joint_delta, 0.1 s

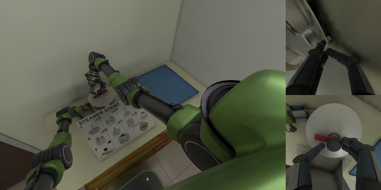R joints -6 59 34 38 -106 75, 733 -88 177, 0 0 -100, 47 -88 0, 42, tips 0 -30 146, 12 29 146, -12 29 146. L joints -7 41 30 12 -40 -85, 782 21 22, 41 -77 -48, 31 62 -72, 0, tips 0 -9 135, 12 -28 158, -12 -12 156. Torso joints 679. Base. Head -33 51. Camera 98 -41 838, 52 -34 -78, -54 -84 0

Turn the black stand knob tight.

R501495510504507519491t500505500i500495500m500495500 L498502490490506504500t500498499i500518498m500502500 B500500500 E499500
